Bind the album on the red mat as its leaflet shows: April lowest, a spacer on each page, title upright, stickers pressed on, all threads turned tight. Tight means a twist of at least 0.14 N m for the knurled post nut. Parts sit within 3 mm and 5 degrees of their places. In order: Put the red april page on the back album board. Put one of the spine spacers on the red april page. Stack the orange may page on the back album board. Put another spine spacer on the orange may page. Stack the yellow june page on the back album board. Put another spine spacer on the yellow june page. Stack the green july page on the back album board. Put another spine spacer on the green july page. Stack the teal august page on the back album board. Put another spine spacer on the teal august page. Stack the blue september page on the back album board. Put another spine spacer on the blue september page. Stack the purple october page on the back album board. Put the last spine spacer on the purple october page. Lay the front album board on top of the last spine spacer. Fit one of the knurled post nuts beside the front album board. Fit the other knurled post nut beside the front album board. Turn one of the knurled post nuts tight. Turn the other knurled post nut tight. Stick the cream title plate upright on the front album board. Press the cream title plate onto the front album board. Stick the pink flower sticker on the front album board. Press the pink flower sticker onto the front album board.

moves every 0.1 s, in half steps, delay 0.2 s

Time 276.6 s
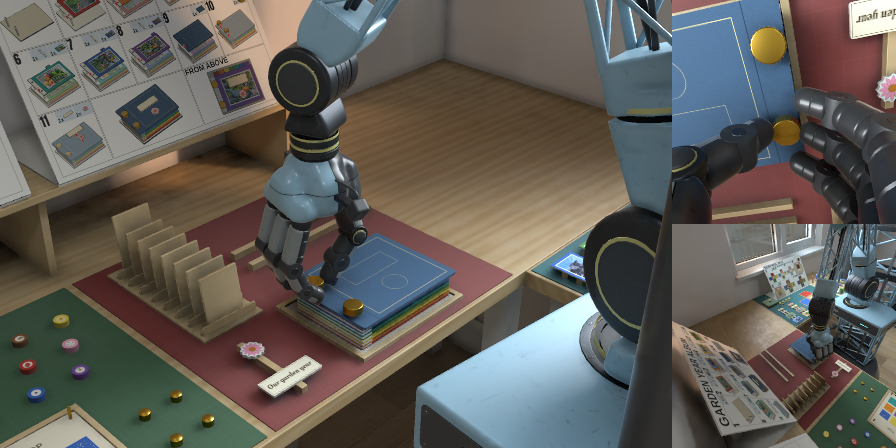C530 R494666508500600500408500460020t500480675i530516676m500523678r470517676e553502478

R500500500501586498500
R500498500500586500500
R500498500500586500500
R501500498500586500500
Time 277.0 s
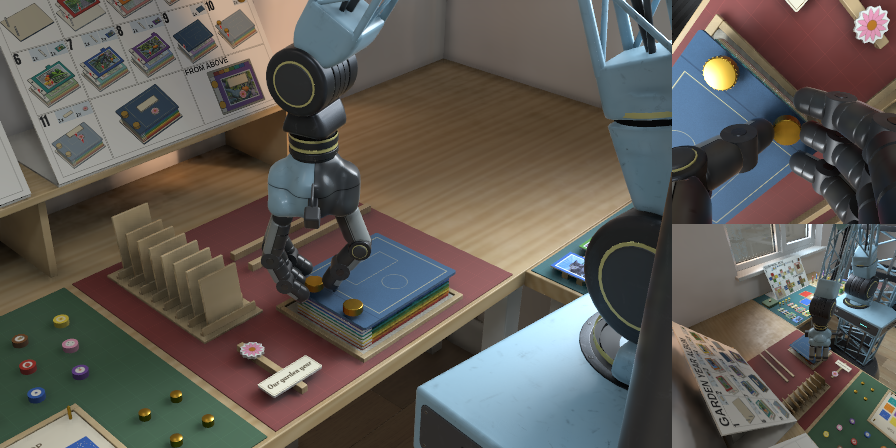C530 R494666508500600500402500520020t500480675i530516676m500523678r470517676e551502474

R499500497500586500500m500491497
R498498499500586500500
R498500499500586500500
R498500499500586500500
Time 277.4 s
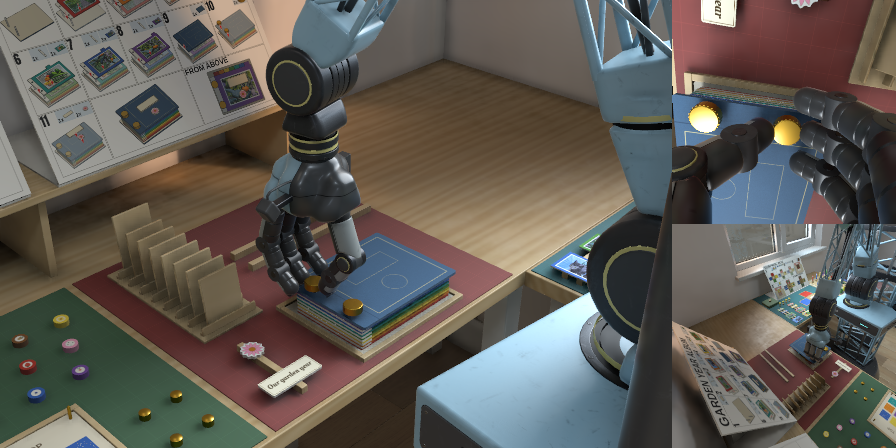C530 R494666508500600500431501573020t500480675i530516676m500523678r470517676e548502471

R500498500500586500500
R500498500500586500500
R500500500500586500500
R500500500500584500500
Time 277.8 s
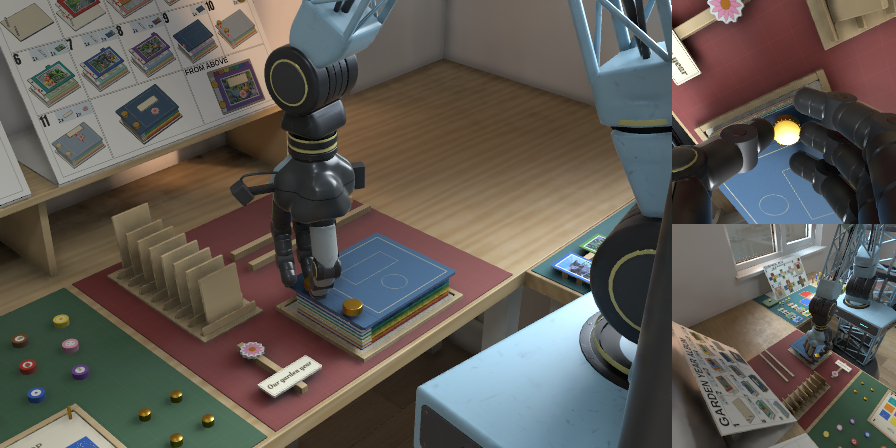C530 R494666508500600499485501599020t500480675i530516676m500523678r470517676e546502468

R499498502500580500500
R499498502501578498500
R499500502501576498500e494500493
R500500500500574500500m500492498
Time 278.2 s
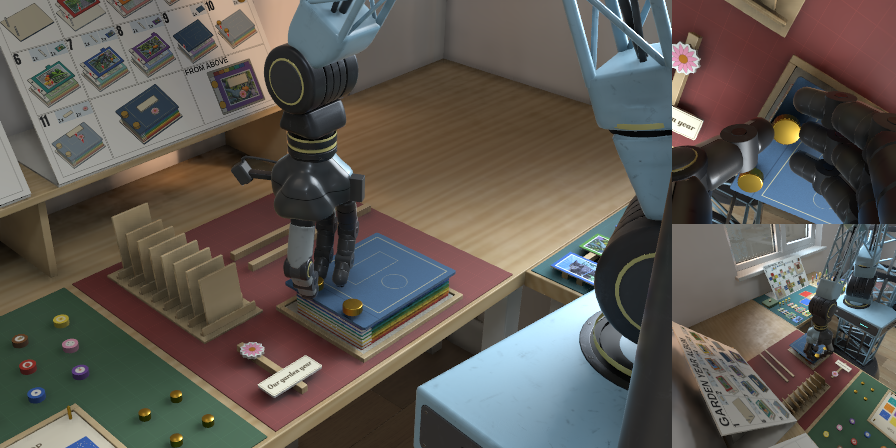C530 R494666508500600499536501593020t500480675i530516676m500523678r470517676e544502466

R500498500500574500500e502498501
R500498500500574500500
R499500502500576500500e501500503
R499500502500576500500m500491497
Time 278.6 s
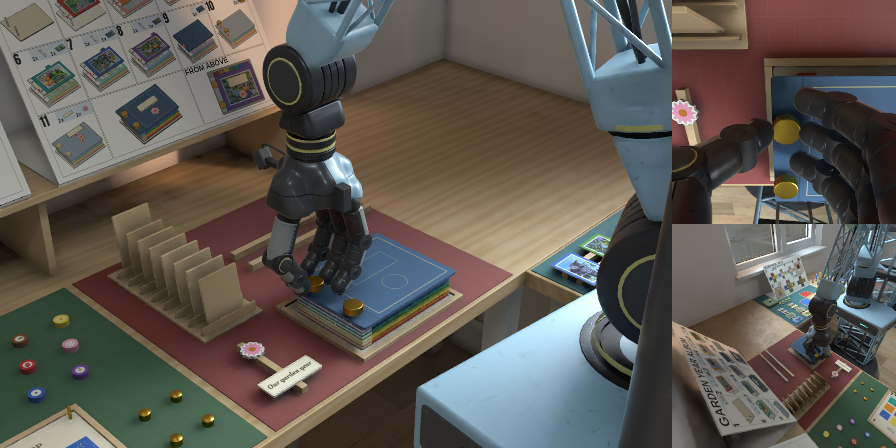C530 R494666508501600499578500563020t500480675i530516676m500523679r470517676e543502465

R501500503500574500500e500500500
R500500500500574500500e500500500
R501498503501574498500
R499498502501576498500e500500500
